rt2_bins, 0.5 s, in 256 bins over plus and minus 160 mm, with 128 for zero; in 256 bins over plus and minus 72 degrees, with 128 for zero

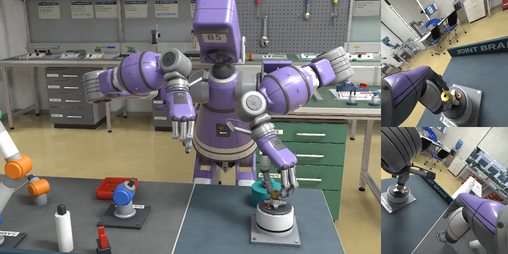R 546 -64 209, 0 0 -100, 97 25 0, 22, tips 15 21 124, 15 72 126, 6 43 74, -10 40 66. L 591 165 109, -1 0 -100, -66 -75 0, 22, tips 15 -28 124, 23 -66 125, 6 -65 124, -10 -44 55. Base. Camera 1545 90 558, -95 -14 -29, -14 99 -1

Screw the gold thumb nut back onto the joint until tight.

0 128 128 128 128 128 128 199 128 128 128 128 128 128 128 128 128 128 128 128 129 128 128 128 127 167 195 128 132 129 128 129 128 128 128 129 128 130 137 128 128 128
